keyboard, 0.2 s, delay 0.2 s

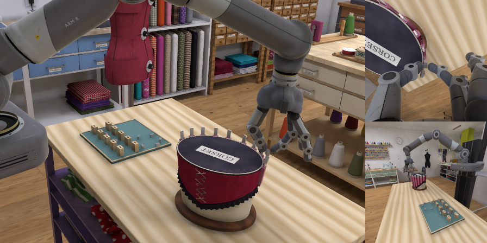R 248 508 960, -6 100 0, 100 6 -4, 9, tips 0 -18 176, 30 95 176, 0 14 178, -30 95 176. Base. Camera 1520, 2 42 91, 100 -4 0

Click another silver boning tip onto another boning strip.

> a29 r4 w33 e1 z10 thumb 0 1 0 index 0 8 -7 ring 0 7 -6
